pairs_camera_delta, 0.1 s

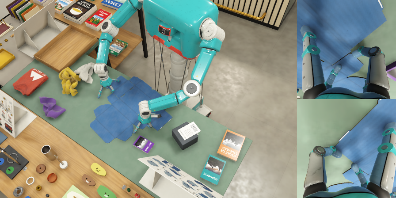R -275 -63 1896, 17 63 76, 68 48 -55, 35, tips 0 -23 110, 97 0 108, 0 25 111, -96 0 108. L -22 156 1718, -1 49 87, 71 62 -34, 37, tips 0 26 111, 92 0 112, 0 -25 111, -93 0 112. Base. Camera 1501, -8 -56 -82

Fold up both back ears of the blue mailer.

R: position x=-5 y=-13 z=+12 rotation rx=+0.1 ry=+0.3 rz=+0.0 grip=+4 thumb thumb_x=+0 thumb_y=-5 thumb_z=+4 index index_x=+0 index_y=+0 index_z=+0 middle middle_x=+0 middle_y=+0 middle_z=+0 ring ring_x=+0 ring_y=+0 ring_z=+0 | L: position x=-9 y=-19 z=+15 rotation rx=+0.1 ry=-0.3 rz=+0.1 grip=+2 thumb thumb_x=+0 thumb_y=+1 thumb_z=+2 index index_x=+5 index_y=+0 index_z=-5 middle middle_x=+0 middle_y=+0 middle_z=+0 ring ring_x=-2 ring_y=+0 ring_z=-2 | base forward=+0 left=+0 turn_left=+0.0
